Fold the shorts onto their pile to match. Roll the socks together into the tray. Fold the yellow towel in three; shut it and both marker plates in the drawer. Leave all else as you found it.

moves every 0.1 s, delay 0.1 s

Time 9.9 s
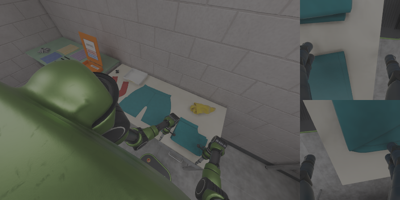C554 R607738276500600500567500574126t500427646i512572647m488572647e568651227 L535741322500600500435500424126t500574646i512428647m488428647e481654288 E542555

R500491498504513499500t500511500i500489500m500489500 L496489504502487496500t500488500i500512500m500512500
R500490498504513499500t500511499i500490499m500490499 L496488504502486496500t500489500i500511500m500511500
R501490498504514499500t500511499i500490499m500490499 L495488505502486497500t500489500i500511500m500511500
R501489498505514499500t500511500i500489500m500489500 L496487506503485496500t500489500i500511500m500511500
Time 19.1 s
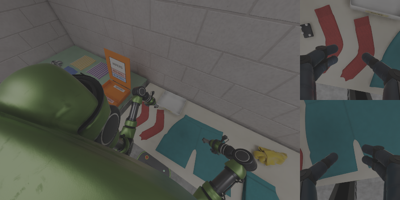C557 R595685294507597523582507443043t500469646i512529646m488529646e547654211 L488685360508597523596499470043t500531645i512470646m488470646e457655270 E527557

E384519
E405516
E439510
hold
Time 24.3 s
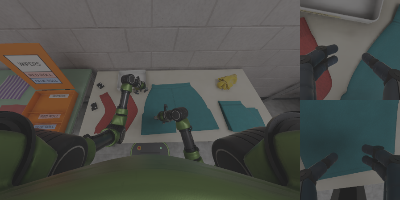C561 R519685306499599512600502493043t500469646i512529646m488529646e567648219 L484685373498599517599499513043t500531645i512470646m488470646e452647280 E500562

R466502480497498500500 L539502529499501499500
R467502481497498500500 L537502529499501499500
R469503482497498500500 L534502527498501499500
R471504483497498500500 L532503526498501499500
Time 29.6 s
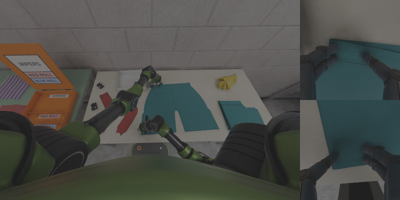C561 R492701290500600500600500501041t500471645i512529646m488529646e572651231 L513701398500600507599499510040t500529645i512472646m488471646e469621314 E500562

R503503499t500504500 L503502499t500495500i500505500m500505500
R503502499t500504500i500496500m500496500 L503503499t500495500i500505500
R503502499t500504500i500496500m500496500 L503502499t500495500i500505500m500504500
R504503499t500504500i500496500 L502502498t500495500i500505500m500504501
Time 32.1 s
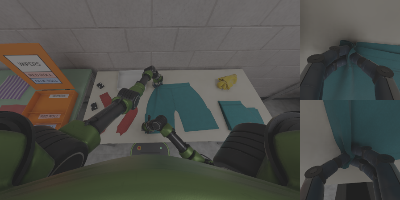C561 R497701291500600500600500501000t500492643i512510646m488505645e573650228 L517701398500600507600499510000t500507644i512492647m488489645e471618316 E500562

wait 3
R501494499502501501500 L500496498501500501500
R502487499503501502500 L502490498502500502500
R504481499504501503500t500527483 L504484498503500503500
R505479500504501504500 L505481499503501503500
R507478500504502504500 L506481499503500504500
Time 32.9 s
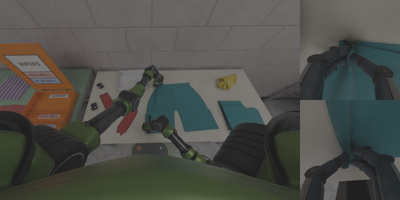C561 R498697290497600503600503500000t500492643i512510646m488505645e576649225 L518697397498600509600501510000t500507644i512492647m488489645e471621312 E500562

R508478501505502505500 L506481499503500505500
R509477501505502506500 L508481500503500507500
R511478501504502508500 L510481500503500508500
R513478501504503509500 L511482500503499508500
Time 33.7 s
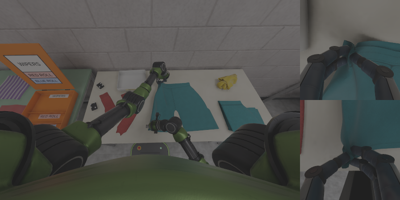C561 R506681292480597515598521496000t500492643i512509646m488505645e577642208 L525685398480597516598518511000t500507644i512492647m488489645e479618311 E500562

R515485501503502507500 L512489499502500507500
R515487501503502507500 L511490500502500506500
R514489500503502506500 L510492499502499506500
R509492500 L507494499
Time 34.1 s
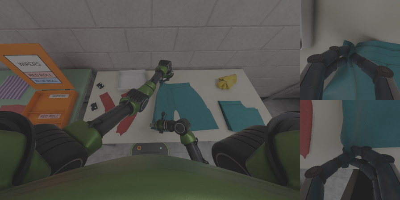C561 R511676293471594519595530494000t500492643i512509646m488504645e570639199 L529682398472594518596526512000t500507644i512492647m488489645e484613312 E500562

L503497499501500502500
hold
hold
hold
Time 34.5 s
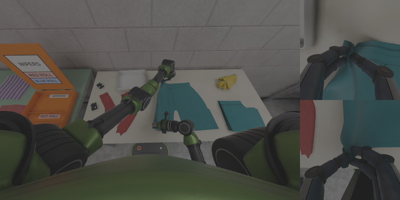C561 R513674293469593520594532494000t500492643i512509646m488504645e568639198 L530681399469593519595529512000t500507644i512492647m488489645e486612313 E500562

B500499500
B500492500
B500480500
B500466501
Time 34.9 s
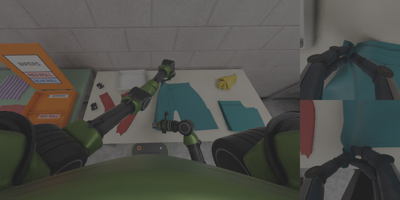C561 R514674293470593520595532494000t500492643i512509646m488504645e572639198 L531680398470593519595528512000t500507644i512492647m488489645e489612313 E500562

B500455501
B500449501
B500447500
B500450500
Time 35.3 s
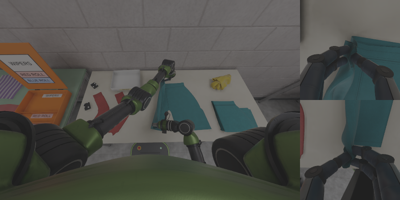C561 R513674293469593520594532494000t500492643i512509646m488504645e571639198 L531681398469593519595529512000t500507644i512492647m488489645e488612313 E500562

B500458501
B500470501
B500483500
hold
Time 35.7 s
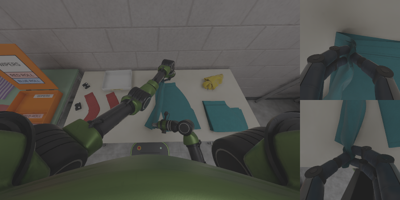C561 R511674293469593520594533494000t500492643i512509646m488504645e567639198 L529681398469593519595529512000t500507644i512492647m488489645e484613312 E500562

hold
hold
hold
hold
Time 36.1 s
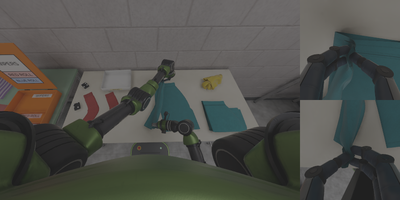C561 R513674293470593520595532494000t500492643i512509646m488504645e569639198 L531681399470593519595528512000t500507644i512492647m488489645e487612313 E500562

hold
hold
hold
hold
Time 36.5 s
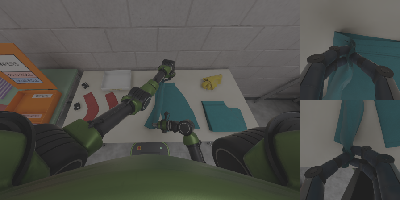C561 R513674293469593520594532494000t500492643i512509646m488504645e568639198 L530681398469593519595529512000t500507644i512492647m488489645e485612313 E500562

hold
hold
hold
hold
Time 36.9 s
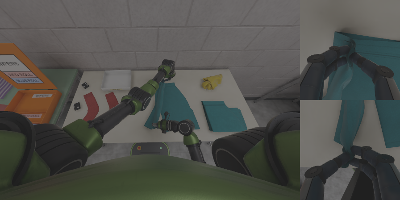C561 R513674293470593520594532494000t500492643i512509646m488504645e568639198 L530681398469593519595529512000t500507644i512492647m488489645e486612313 E500562

L498499499
L497499499 B500499500
L496499499 B500498500
L495499499 B500496500
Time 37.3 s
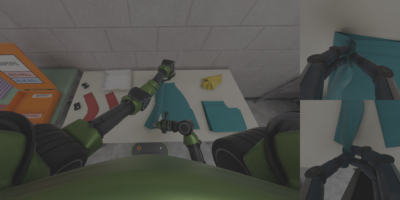C561 R513674293470593520595532494000t500492643i512509646m488504645e569639198 L530681398469593519595529512000t500507644i512492647m488489645e486613312 E500562

L494499499 B500495500
L493499499 B500494500
L492499499 B500493500
L489499499 B500491500
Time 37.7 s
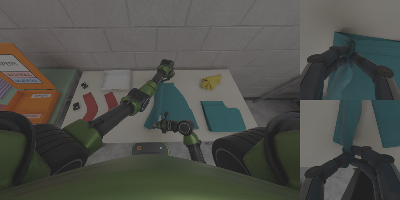C561 R513674293470593520594532494000t500492643i512509646m488504645e568639198 L528681398469593519595529512000t500507644i512492647m488489645e484615312 E500562

L488499499 B500490500
L487499499 B500490500
L486499499 B500489500
L484499499 B500488500
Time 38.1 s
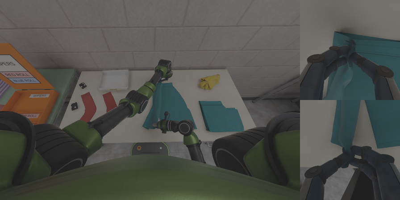C561 R513674293470593520594532494000t500492643i512509646m488504645e568639198 L523681398469593519595529512000t500507644i512492647m488489645e481618310 E500562

L484499499 B500487500
L483499499 B500486500
L482499500 B500486500
L481499500 B500485500
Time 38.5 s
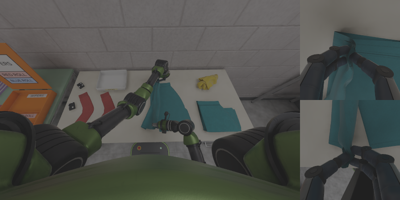C561 R513674293470593520594532494000t500492643i512509646m488504645e568639198 L518680399470593519595528512000t500507644i512492647m488489645e478621309 E500562

L480499499 B500484499
L480498499 B500484500
L480499499 B500484500
L479500499 B500483500
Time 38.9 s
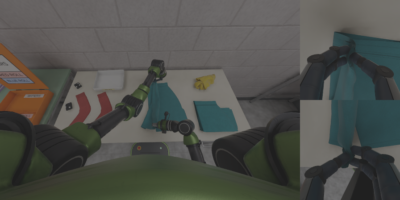C561 R513674293470593520594532494000t500492643i512509646m488504645e568639198 L511681398469593519595529512000t500507644i512492647m488489645e474625307 E500562

L478499499 B500483500
L479499499 B500483500
L479499499 B499483500
L478499499 B499483500
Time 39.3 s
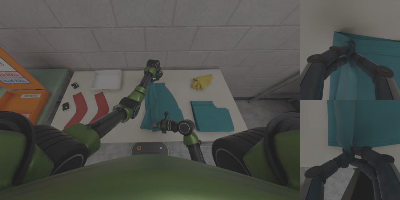C561 R513674293470593520594532494000t500492643i512509646m488504645e568639198 L503681398470593519595528512000t500507644i512492647m488489645e470628306 E500562

L478499498 B500483500
L479499499 B500483499
L480500500 B500484499
L481500500 B500484500
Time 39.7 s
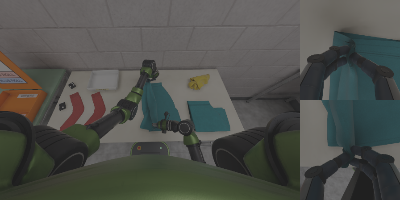C561 R513674293470593520594532494000t500492643i512509646m488504645e568639198 L496681398469593519595529512000t500507644i512492647m488489645e466630304 E500562

L481498499 B500484500
L481499499 B500485500
L482499499 B500486500
L482499499 B500487500
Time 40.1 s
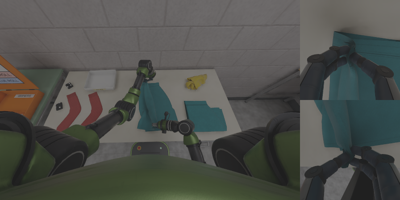C561 R513674293470593520594532494000t500492643i512509646m488504645e568639198 L489681398470593519595529512000t500507644i512492647m488489645e463632303 E500562

L483499499 B500487500
L485499499 B500488500
L486499500 B500489500
L487499500 B500490500
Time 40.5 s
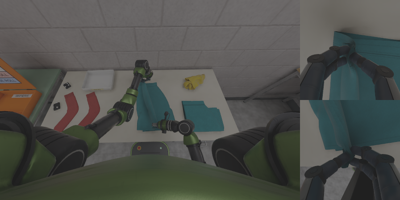C561 R513674293470593520594532494000t500492643i512509646m488504645e568639198 L484681398469593519595529512000t500507644i512492647m488489645e461633303 E500562

L488499499 B500491500
L490500499 B500492500
L491499499 B500494500
L492499499 B500495500
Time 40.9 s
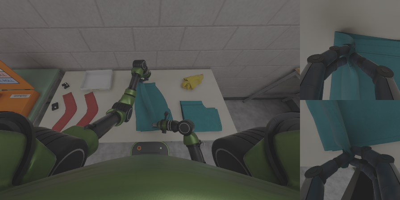C561 R513674293470593520594532494000t500492643i512509646m488504645e568639198 L480681398469593519595529512000t500507644i512492647m488489645e459634302 E500562

L493499499 B500496500
B500497500
L497499500 B500498500
hold
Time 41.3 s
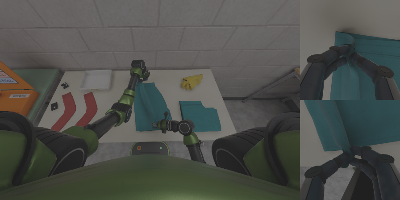C561 R513674293470593520594532494000t500492643i512509646m488504645e568639198 L479681398469593519595529512000t500507644i512492647m488489645e459634302 E500562

hold
hold
hold
L499499499
R498499499 L498499499 B500499500
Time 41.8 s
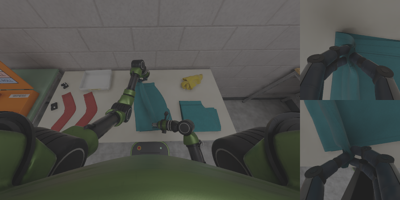C561 R513674293470593520595532494000t500492643i512509646m488504645e569639198 L479681398469593519595529512000t500507644i512492647m488489645e459634302 E500562

R497499499 L496499499 B500498499
R495500499 L494499498 B500496498
R494500498500499500500 L491499498500499500500 B501495497
R491500498 L488499498 B501494497
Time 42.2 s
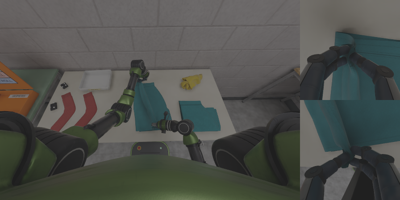C561 R512674293470593520595532494000t500492643i512509646m488504645e571639199 L477681398470593519595528512000t500507644i512492647m488489645e458634302 E500562

R490499499 L486499498 B501492497
R487499498500499500500 L483500498500499500500 B500491496
R486499497 L481500497 B501490495
R484499497500499500500 L479499497 B501489494
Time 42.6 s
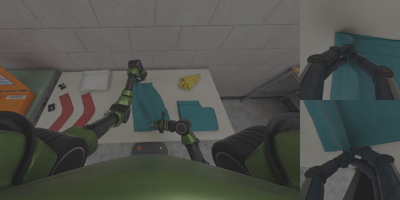C561 R508674293470593520595532495000t500492643i512509646m488504645e575640203 L472681397469593518595528514000t500507644i512492647m488489645e456636300 E500562

R482499498500499500500 L476499497500498501500 B501487494
R481499498500498500500 L475499496 B501486494
R479499497 L474499496500498500500 B501486493
R478499497500498501500 L472499495 B501485493
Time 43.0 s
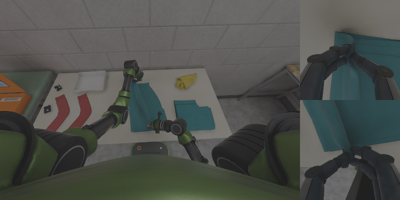C561 R501674293470593519595532497000t500492643i512509646m488504645e580642209 L463680396469593518594529516000t500507644i512492647m488489645e453637299 E500562

R477499497 L471499495500498500500 B501485493
R476499497501498500500 L470499495m500521489 B501484492
R476499496501498500500 L469499495500498500500 B501484492
R476499496500498500500 L469500494500498500500 B502483492
